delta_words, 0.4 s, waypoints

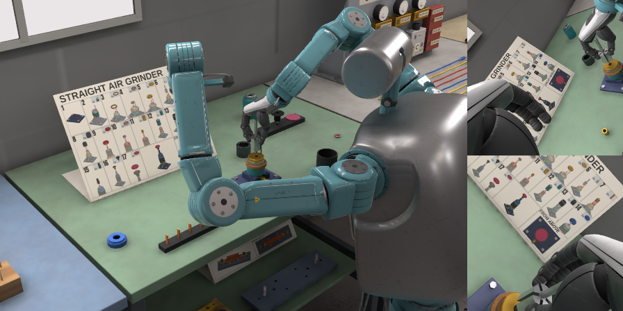R 53 725 1430, 0 100 1, -74 -1 67, 19, tips 16 30 124, 24 64 126, 7 65 125. L -101 571 1185, 0 100 0, 18 0 -98, 56, tips 15 -12 124, 21 -82 125, 4 -83 125. Base. Camera 861, -1 48 88, 100 1 0

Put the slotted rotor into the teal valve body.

R right 1 down 6 tipaway 0 close 15t503526491i498486495m499489496 L right 0 open 1t500500500i500500500m500500499 B500500500
